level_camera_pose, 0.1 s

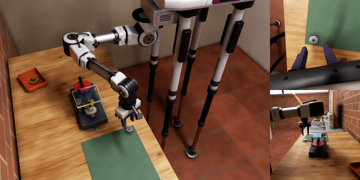R -23 924 675, 0 100 0, -70 0 -71, 41. Base. Camera 1850, 1 73 69, 100 -1 0
R494731419500600500430500429041 B500500500

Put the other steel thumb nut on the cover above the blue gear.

R496734418500600499442500419041
